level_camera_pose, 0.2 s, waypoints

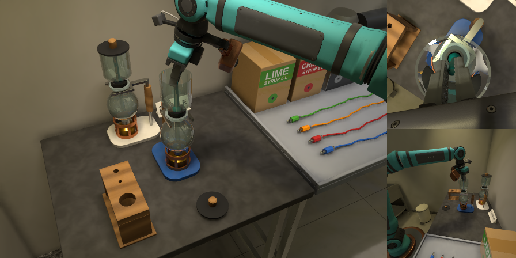R -47 487 752, -27 96 10, 29 -1 96, 10. Camera 811, 0 66 75, 100 0 0
R488622438473596510529499596010

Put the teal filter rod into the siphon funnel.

R488622438473596510529499596000
